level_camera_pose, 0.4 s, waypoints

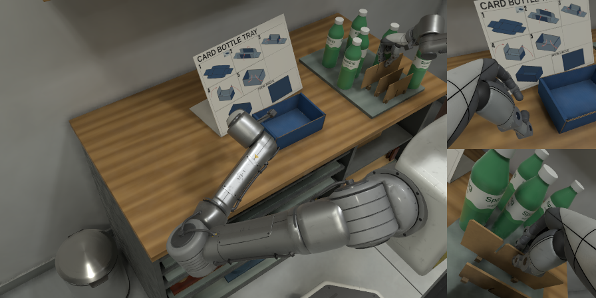R 624 993 1306, 0 100 0, -55 0 83, 0, tips 17 43 134, 26 57 135, 6 57 135, -11 43 67. L 103 979 931, 42 87 27, 54 0 -84, 9, tips 17 -32 122, 18 -69 124, 7 -47 80, -11 -43 71. Base. Camera 1115, 1 75 66, 100 -1 0
R656748577500600500445500583000t500500500i500500500m500500500r500500500 L526745483542587527554500416009t500500500i500500500m500500500r500500500 B500500500

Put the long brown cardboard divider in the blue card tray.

R653728575500600500445500583000t501517493i498491497m500491495r500501495 Li499500500m500500499
